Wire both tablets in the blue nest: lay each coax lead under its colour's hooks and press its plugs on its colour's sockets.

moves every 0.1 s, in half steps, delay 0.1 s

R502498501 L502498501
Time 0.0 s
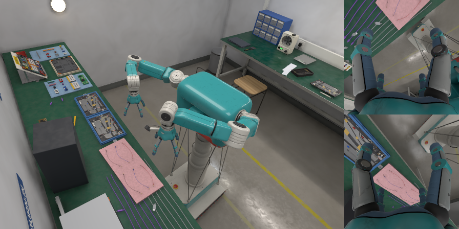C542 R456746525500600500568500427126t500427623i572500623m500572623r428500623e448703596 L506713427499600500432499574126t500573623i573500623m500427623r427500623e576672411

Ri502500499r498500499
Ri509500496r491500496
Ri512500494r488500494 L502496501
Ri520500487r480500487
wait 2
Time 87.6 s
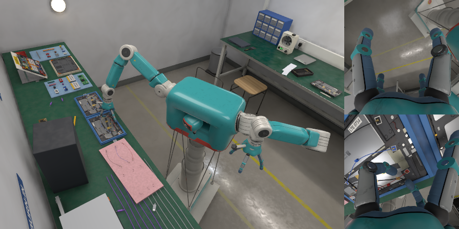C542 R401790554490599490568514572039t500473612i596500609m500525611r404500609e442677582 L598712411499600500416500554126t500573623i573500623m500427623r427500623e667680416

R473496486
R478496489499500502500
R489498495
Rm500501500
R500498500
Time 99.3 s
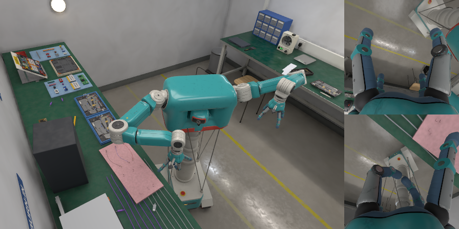C542 R519759434500600501456499590004t500491611i592500612m500508611r405500610e448709446 L650713489500600500402500480126t500573623i573500623m500427623r427500623e695680543

B431523511
B429522511
B428520511
B428519511
B432517511
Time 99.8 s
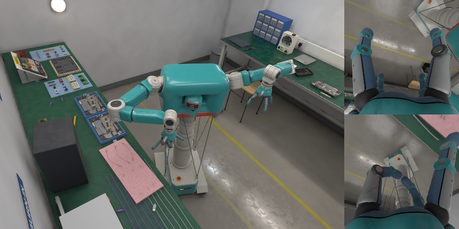C542 R509759471500600500459500591004t500491611i592500612m500508611r405500610e438709485 L642712520500600499401500484126t500573623i573500623m500427623r427500623e690680572

B436516511
B441514512
R497498500 L497498500 B449513514
B458512515
B467512516
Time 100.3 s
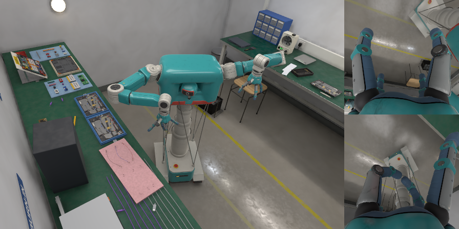C542 R502759503500600500462500593004t500491611i592500612m500508611r405500610e431709519 L636712548500600499401500487126t500573623i573500623m500427623r427500623e685679598

B477511518
B487511520
B497511514
L501498498 B505511498
B512511472
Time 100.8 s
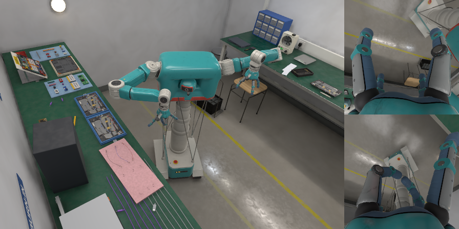C542 R503759510500600500460500592004t500491611i592500612m500508611r405500610e432709525 L636712559500600499401500484126t500573623i573500623m500427623r427500623e684679610

B518510450
L498498499 B523509430
R499498502 L500498497 B528507417
R498498499500502500500 B533504407
L498498496 B537502400
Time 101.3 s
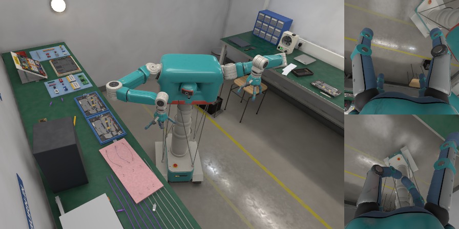C542 R496759503500600500469500595004t500491611i592500612m500508611r405500610e427709524 L633712539500600499400499493126t500573623i573500623m500427623r427500623e686679585

R497498500 B541499396
L498498499 B543496397
B545493402
B545490410
B545488423
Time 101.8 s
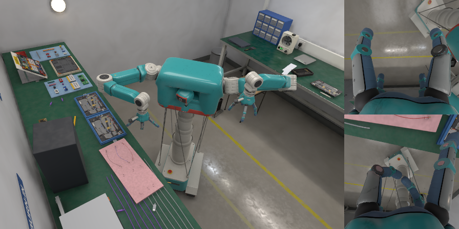C542 R468759501500600500502500600004t500491611i592500612m500508611r405500610e409709543 L609712491499600499403500526126t500573623i573500623m500427623r427500623e674679518

B544486439
L499498502 B541485456
R503498500 B537483463
B531482470
B525481478
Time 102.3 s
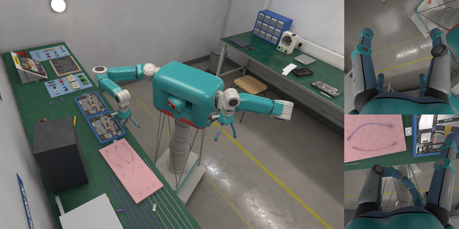C542 R442759505500600500531500595004t500491611i592500612m500508611r405500610e398709563 L574712453499600500415500553126t500573623i573500623m500427623r427500623e643679460

L505496503 B519479488
B512478499
B505477510
R503494502499498502500 L505496506
hold
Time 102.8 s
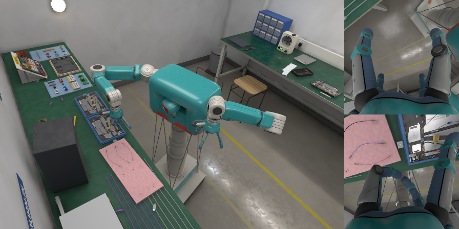C542 R431759505500600500540500591004t500491611i592500612m500508611r405500610e394709567 L558712441500600500421500561126t500573623i573500623m500427623r427500623e628679441

hold
hold
L499498502
R502498501
hold
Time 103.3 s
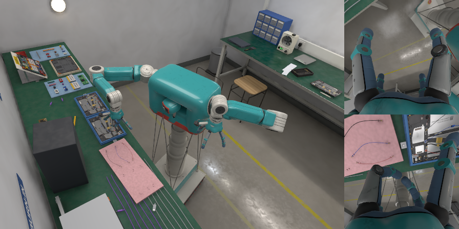C542 R432759503500600500537500593004t500491611i592500612m500508611r405500610e394709563 L561712442499600500420500559126t500573623i573500623m500427623r427500623e631679443

hold
R507502480 B500500500
R514508453
R523516416
R531518397500502500500 L499498502
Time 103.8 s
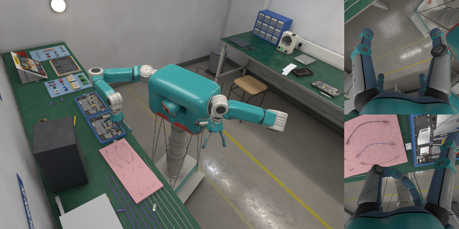C542 R433760496500600500537500593004t500491611i592500612m500508611r405500610e394711557 L561712441499600500419500559126t500573623i573500623m500427623r427500623e631679443

R536520388 L499496504
R537524376497502500500
R535536378
R534548387
R530564406 L504496505
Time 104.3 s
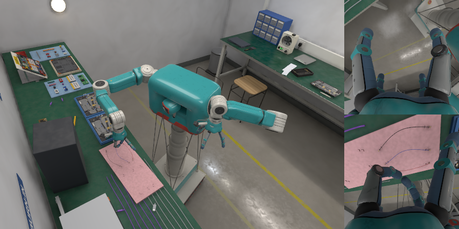C542 R442768466500600501539500592004t500491611i592500612m500508611r405500610e409716530 L560712441499600500420500559126t500573623i573500623m500427623r427500623e630679443

R522574427 L505498503
R516568450 L504498501
R509550470
R504524488
R501506498
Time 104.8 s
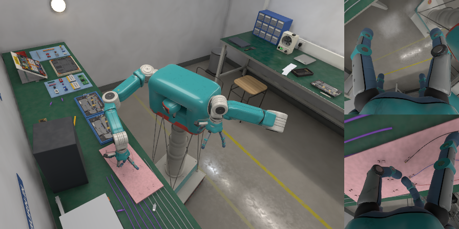C542 R448786448500600500539500592004t500491611i592500612m500508611r405500610e425725516 L561712442499600500420500560126t500573623i573500623m500427623r427500623e631679443

hold
hold
R484508508500504500500
R467518518500510500500
R459522523500512500500
